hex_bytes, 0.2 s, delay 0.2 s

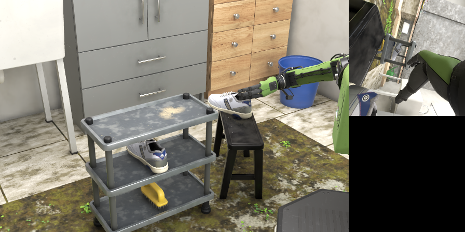R 302 782 1753, -89 31 34, -40 -15 -91, 96, tips 15 -12 123, 21 104 125, 4 106 125, -12 107 122. Camera 1217, 0 45 89, 100 0 0

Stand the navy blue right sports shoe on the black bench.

9619DD85579C79E87D000800800800800800800800800800800800800
